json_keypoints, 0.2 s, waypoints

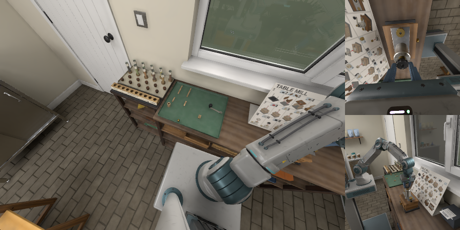R 401 -431 199, 1 34 -94, -100 3 0, 34. Base. Camera -14 173 754, 47 18 -87, 35 -94 0
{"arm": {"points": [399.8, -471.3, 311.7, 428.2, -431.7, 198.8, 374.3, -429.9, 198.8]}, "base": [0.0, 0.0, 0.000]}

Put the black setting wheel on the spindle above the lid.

{"arm": {"points": [399.9, -471.5, 305.3, 411.3, -431.3, 192.4, 391.3, -430.6, 192.4]}, "base": [0.0, -0.1, 0.000]}
